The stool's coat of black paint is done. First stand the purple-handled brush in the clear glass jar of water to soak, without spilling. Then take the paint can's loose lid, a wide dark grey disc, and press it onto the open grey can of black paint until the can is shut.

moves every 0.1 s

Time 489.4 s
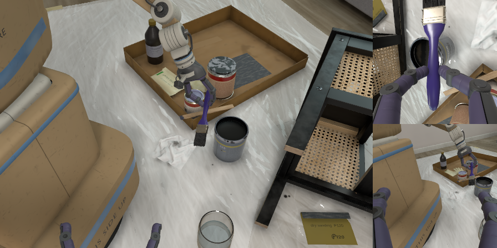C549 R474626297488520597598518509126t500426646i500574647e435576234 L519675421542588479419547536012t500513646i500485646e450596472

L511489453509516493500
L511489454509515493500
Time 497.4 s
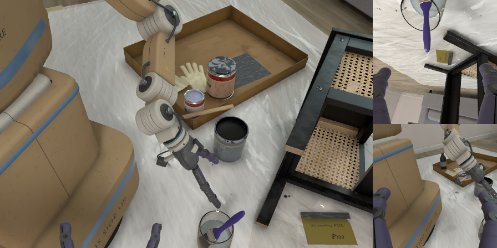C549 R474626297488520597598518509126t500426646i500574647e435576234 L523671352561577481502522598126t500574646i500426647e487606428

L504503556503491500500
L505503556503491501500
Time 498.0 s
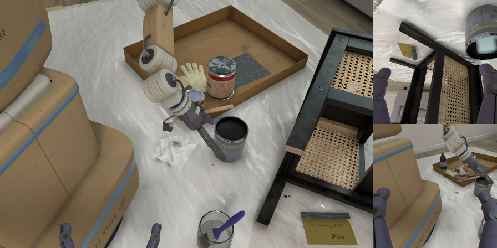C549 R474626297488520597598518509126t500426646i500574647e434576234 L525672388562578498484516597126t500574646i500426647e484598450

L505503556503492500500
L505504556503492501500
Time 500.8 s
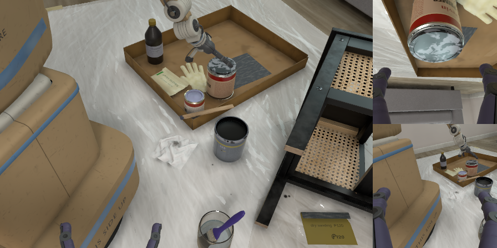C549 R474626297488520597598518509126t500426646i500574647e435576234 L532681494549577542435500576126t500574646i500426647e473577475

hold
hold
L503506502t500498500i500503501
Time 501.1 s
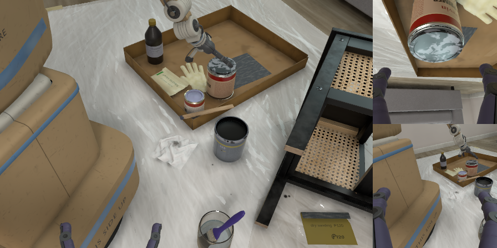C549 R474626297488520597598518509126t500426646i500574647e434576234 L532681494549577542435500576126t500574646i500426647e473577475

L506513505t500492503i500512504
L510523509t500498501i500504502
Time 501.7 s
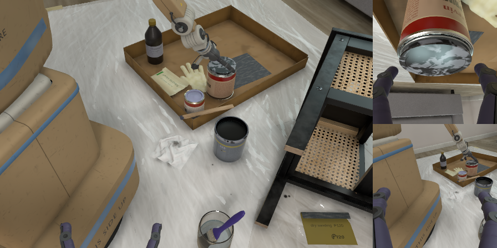C549 R474626297488520597598518508126t500426646i500574647e434576234 L538694499548577542434501575115t500567648i500436650e475592464

L504510504t500497500i500503500
Lt500504498i500492497
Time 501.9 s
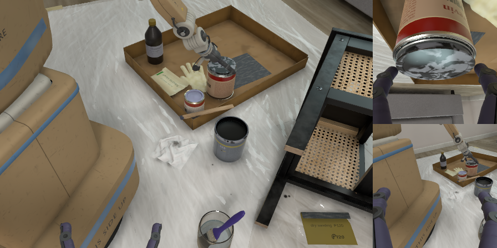C549 R474626297488520597598518509126t500426646i500574647e434576234 L538696500548577542434500575116t500568647i500435649e475595461

L501502501i500495498
hold
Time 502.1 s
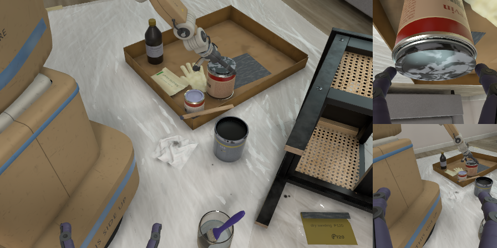C549 R474626297488520597598518509126t500426646i500574647e434576234 L539696501548577542434500575120t500569647i500432648e475596461

hold
L500502499t500494500i500503500
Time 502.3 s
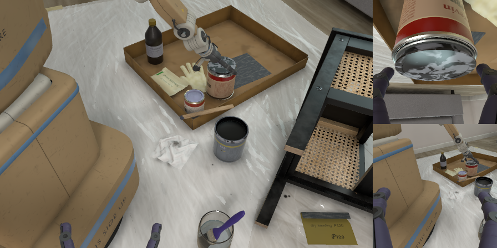C549 R474626297488520597598518508126t500426646i500574647e434576234 L539696501548577542434500575123t500570646i500431647e475596461

Lt500493500i500504500
Lt500495500
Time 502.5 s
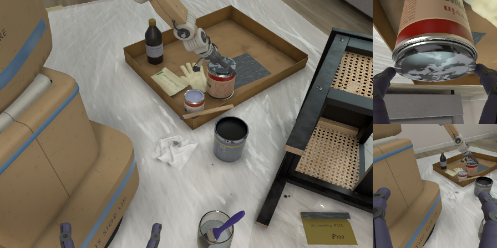C549 R474626297488520597598518509126t500426646i500574647e434576234 L539697500548577542434500575113t500564646i500434647e475596460

Li500503499
Lt500499500i500503500
Lt500498500i500504500
Lt500497500i500505500
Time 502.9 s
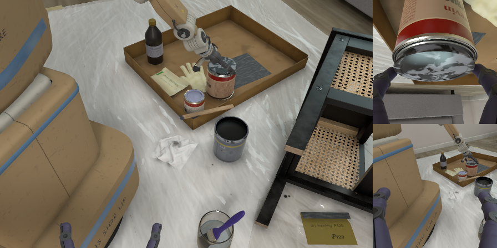C549 R474626297488520597598518509126t500426646i500574647e434576234 L539697500548577542434500575110t500563646i500436647e475596460

Lt500499501i500504501
L500500500t500493501i500512502
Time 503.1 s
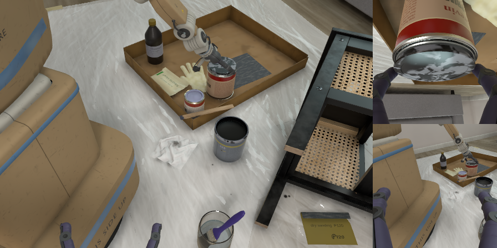C549 R474626297488520597598518509126t500426646i500574647e434576234 L539697500548577542434500575109t500563646i500437647e475596460

L500497500t500487502i500520503
L500493500t500486502i500521502
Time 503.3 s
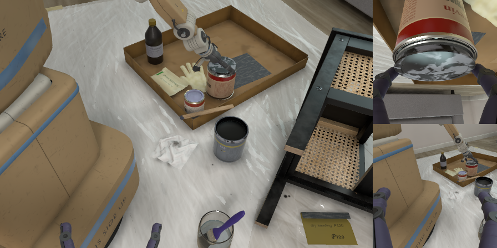C549 R474626297488520597598518509126t500426646i500574647e434576234 L539696500548577542434500575107t500562647i500439647e475595461

L500488495500501500500t500485501i500522501
L500485487500503500500
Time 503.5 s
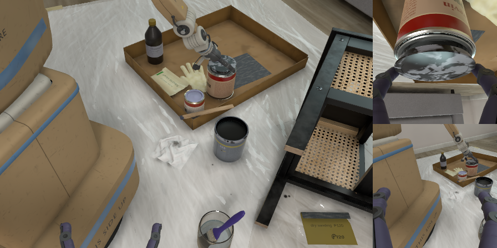C549 R474626297488520597598518509126t500426646i500574647e434576234 L539694500549577542434500575106t500562647i500439647e475592464

L499486476500506500500
L498488465500509501500
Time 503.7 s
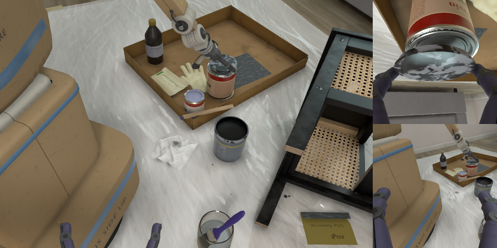C549 R474626297488520597598518509126t500426646i500574647e434576234 L538690495550576541437500578106t500562646i500439647e474588468

L498491455500511501500e502484508
L499495449500512500500e503490503
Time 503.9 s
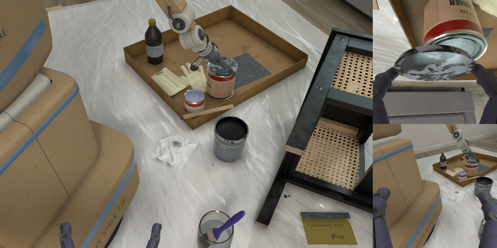C549 R474626297488520597598518509126t500426646i500574647e435576234 L538688486552577537443499582106t500562646i500439647e475585470

L498497445500513500500
L498498446500513500500
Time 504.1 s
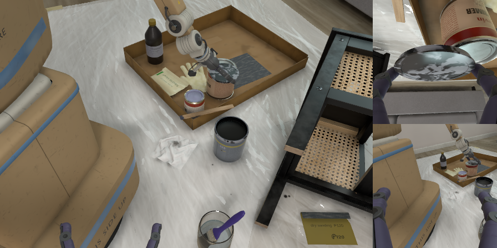C549 R474626297488520597598518509126t500426646i500574647e435576234 L538687474556577532451499587106t500562646i500439647e475584470

R501501499 L499499446500513500500
L499501444499513500500
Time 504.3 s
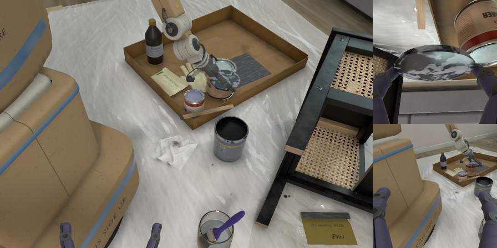C549 R474626297488520597598518509126t500426646i500574647e435576234 L538687463558577527459499591106t500562646i500439647e476584469

L498503444499514500500
L498504446500513500500
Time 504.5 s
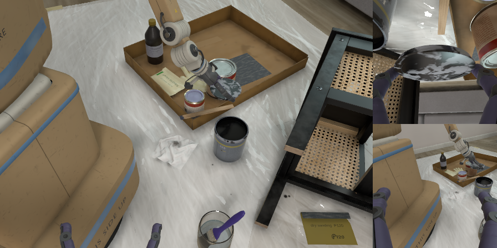C549 R474626297488520597598518509126t500426646i500574647e435576234 L537687451561577520468500595106t500562646i500439647e476587467

L498505446500513500500
L499505447500513499500e507513485
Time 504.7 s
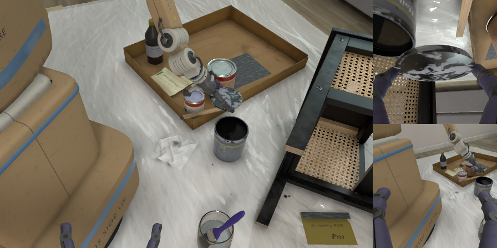C549 R474626297488520597598518509126t500426646i500574647e435576234 L537688440562577515477499597106t500562646i500439647e477590464

L499505451500512499500e508512484
L499505459500510500500
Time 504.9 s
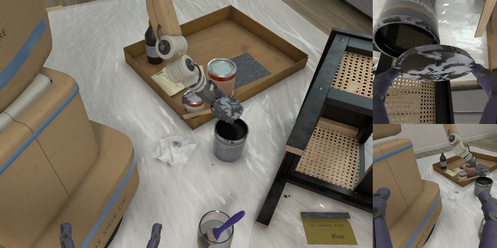C549 R474626297488520597598518509126t500426646i500574647e435576234 L537689429564576509486499599106t500562646i500439647e479592461

L499504470500507500500
L500503481499505500500
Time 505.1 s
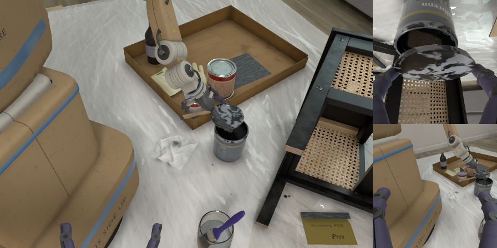C549 R474626297488520597598518509126t500426646i500574647e435576234 L537689422564577506492499600106t500562646i500439647e480594458

L500502491
L500501497
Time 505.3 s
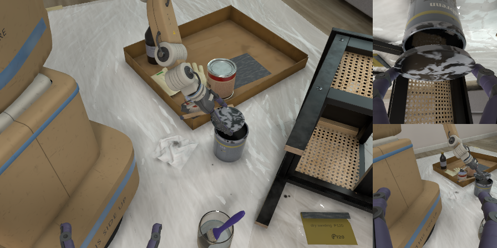C549 R474626297488520597598518509126t500426646i500574647e435576234 L537690420564577504494500600106t500562646i500439647e480595458

hold
hold
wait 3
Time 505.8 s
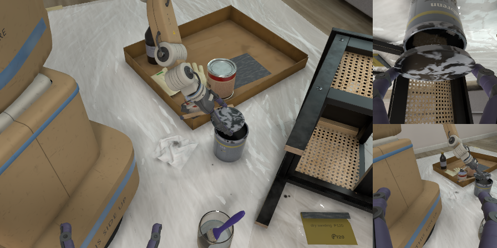C549 R474626297488520597598518509126t500426646i500574647e435576234 L537689420564577504494500600106t500562646i500439647e480595458

L500502501
hold
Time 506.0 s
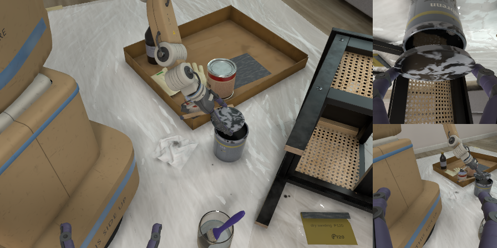C549 R474626297488520597598518509126t500426646i500574647e435576234 L537690420564577504494500600106t500562646i500439647e480595458

hold
hold
L504504500501500502500
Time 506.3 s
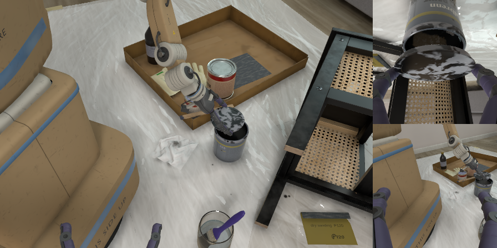C549 R474626297488520597598518509126t500426646i500574647e435576234 L537690420564577504494500600106t500562646i500439647e480595458

L507508500501500504500
L509513500500500505500
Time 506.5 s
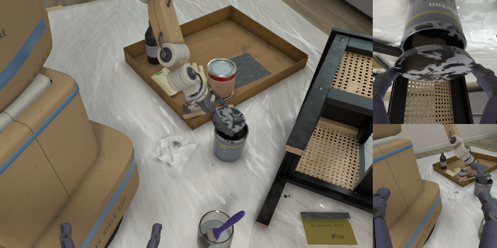C549 R474626297488520597598518509126t500426646i500574647e435576234 L538691420562578504494499600106t500562646i500439647e481595457

L508516499500500505500
L507516500
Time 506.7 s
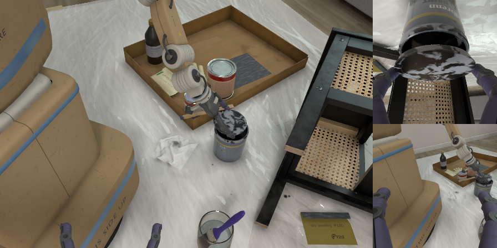C549 R474626297488520597598518509126t500426646i500574647e435576234 L540694420560580504494499600106t500562646i500439647e481596455

L503514500
L501511500
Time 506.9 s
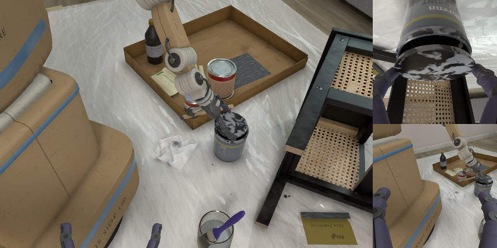C549 R474626297488520597598518509126t500426646i500574647e435576234 L541697420559581504494499600106t500562646i500439647e481598453

L501508499500500501500
L502505500
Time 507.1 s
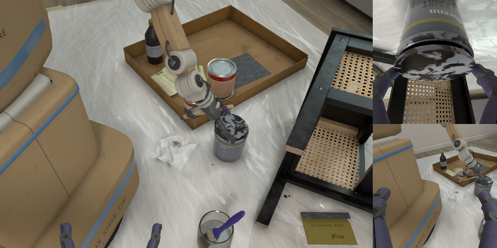C549 R474626297488520597598518509126t500426646i500574647e435576234 L541699420559581504494499600106t500562646i500439647e481599452

L504503500
L504502500500500499500
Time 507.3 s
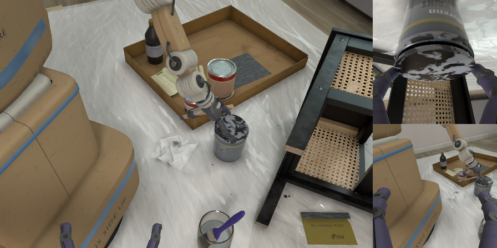C549 R474626297488520597598518509126t500426646i500574647e435576234 L541699420558581504494499600106t500562646i500439647e481599451

L503502500500500497500
L501503500501500495500
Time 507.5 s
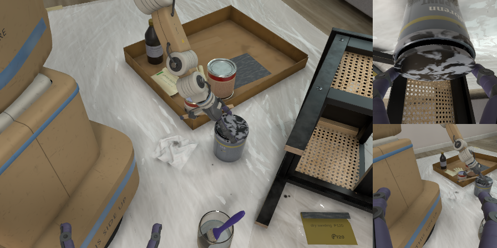C549 R474626297488520597598518509126t500426646i500574647e435576234 L542699420560580504494499600106t500562646i500439647e481600451

L501503500501500494500
L500503500500500495500
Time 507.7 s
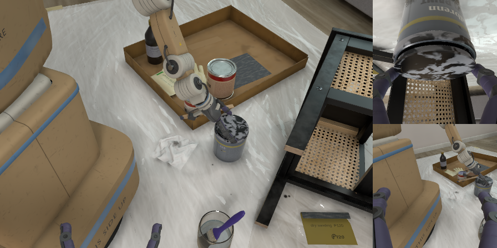C549 R474626297488520597598518509126t500426646i500574647e435576234 L542700420563578505494499600106t500562646i500439647e480601450

L500502500500500497500
hold
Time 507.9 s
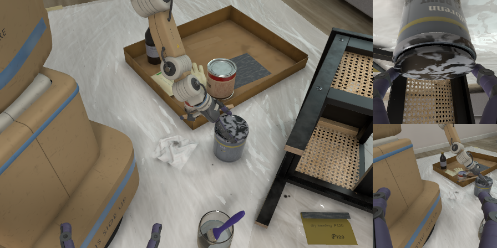C549 R474626297488520597598518509126t500426646i500574647e435576234 L542700420565576505494499600106t500562646i500439647e480602450

hold
Lt500489502i500516502
Lt500496501i500506501
Lt500501500i500499500
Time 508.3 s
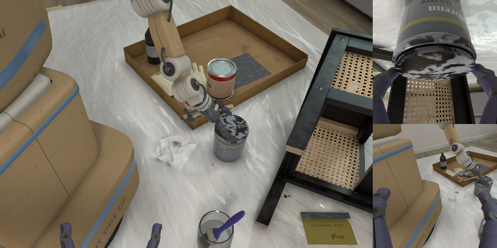C549 R474626297488520597598518509126t500426646i500574647e435576234 L542700420565576505494499600108t500563646i500438647e480602450

Lt500503500i500497500
Lt500505500i500495500
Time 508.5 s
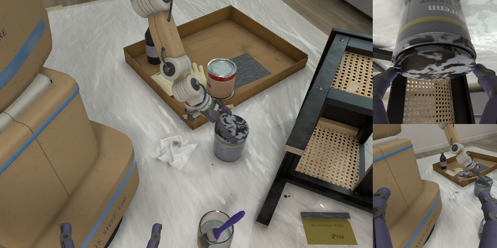C549 R474626297488520597598518509126t500426646i500574647e435576234 L542700420565576505494499600112t500565646i500436647e480602450

Lt500506500i500494500
Lt500503500i500497500
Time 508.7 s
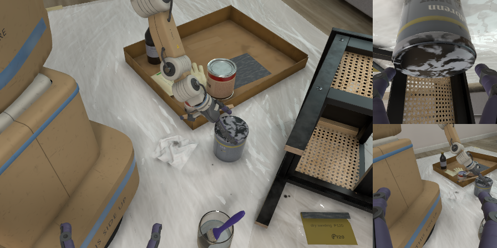C549 R474626297488520597598518509126t500426646i500574647e435576234 L542700420565576505494499600120t500569646i500432646e480602450

Li500499500
L500501500
L500497500
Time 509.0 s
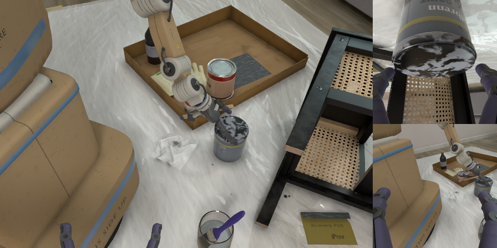C549 R474626297488520597598518509126t500426646i500574647e435576234 L542700420565576505494499600120t500569646i500432646e480602450

L500492500
L501490500
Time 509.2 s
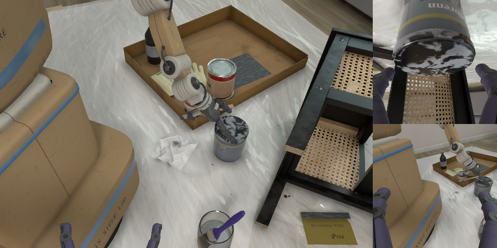C549 R474626297488520597598518509126t500426646i500574647e435576234 L542698420565576505494499600120t500569646i500432646e480601451

L501491500
L500494500
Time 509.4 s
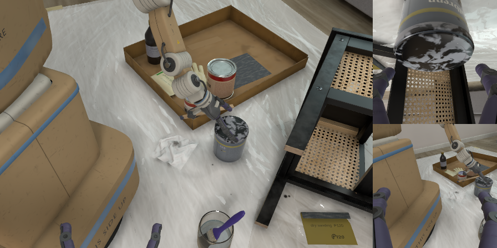C549 R474626297488520597598518509126t500426646i500574647e435576234 L542696420565576505494499600120t500569646i500432646e480599452

hold
hold
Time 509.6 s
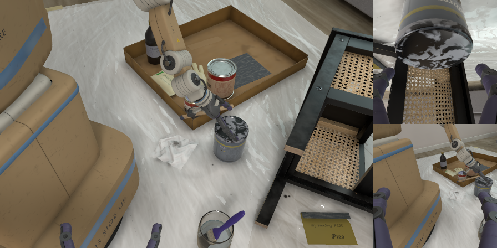C549 R474626297488520597598518509126t500426646i500574647e435576234 L542695420565576505494499600120t500569646i500432646e480599453

hold
L500502499t500488500i500512500
hold
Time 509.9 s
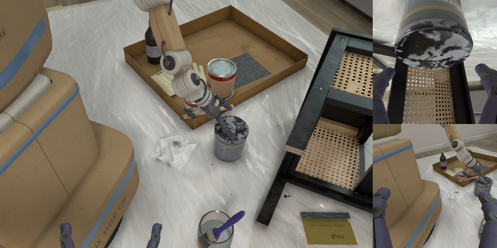C549 R474626297488520597598518509126t500426646i500574647e435576234 L542695420565576505494499600115t500566646i500435647e480599453

L500502500t500490500i500512500
L500502500500499500500t500495500i500512500
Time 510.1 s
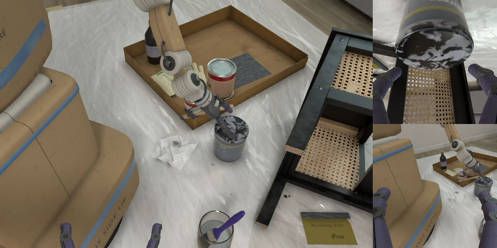C549 R474626297488520597598518509126t500426646i500574647e435576234 L542695420565576505494499600097t500557646i500443647e480599453

L500503500t500496500i500505500
Lt500495500i500505500
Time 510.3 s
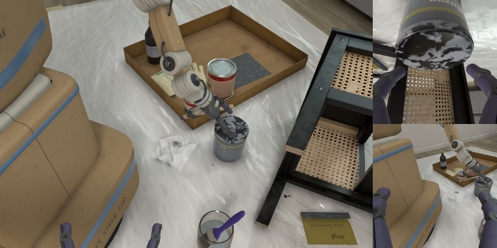C549 R474626297488520597598518509126t500426646i500574647e435576234 L542696420565576505493499600088t500554647i500449647e480599452

L500502500499500500500t500494499i500504500
Lt500502500i500506500
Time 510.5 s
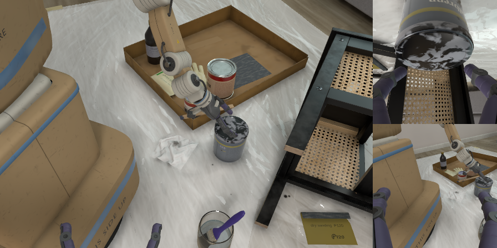C549 R474626297488520597598518509126t500426646i500574647e435576234 L542696420565576505493499600083t500551646i500451647e480599452

L500502500t500497501i500513500
L500502500500499500500t500497500i500501500
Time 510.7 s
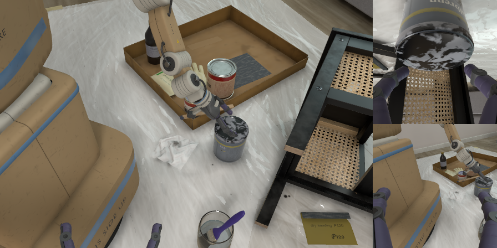C549 R474626297488520597598518509126t500426646i500574647e435576234 L542696420565576505493500600079t500552647i500456647e480599452

Li500503500
L500502499i500494500
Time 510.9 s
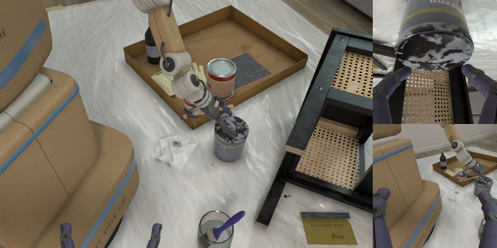C549 R474626297488520597598518509126t500426646i500574647e435576234 L542696420565576505492500600074t500548646i500457647e480600452

L500505499
L500508500
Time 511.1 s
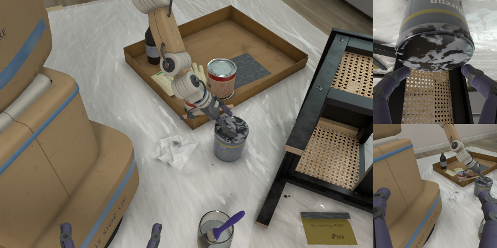C549 R474626297488520597598518509126t500426646i500574647e435576234 L542697420565576505492500600076t500547646i500455647e480600452

L500509500
L500508500
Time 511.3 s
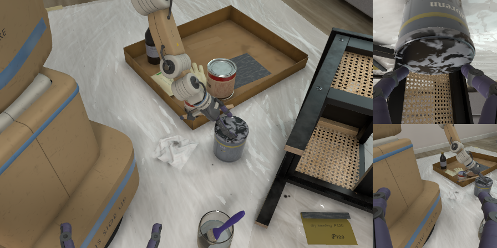C549 R474626297488520597598518509126t500426646i500574647e435576234 L542698420565576505492500600078t500547646i500453647e480601451

L500508500
L499510500
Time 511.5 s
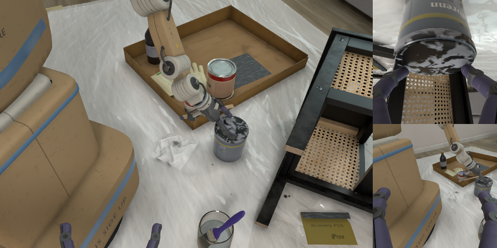C549 R474626297488520597598518509126t500426646i500574647e435576234 L542699420566575505492500600078t500547646i500453646e479602450

L499512500
L499513500
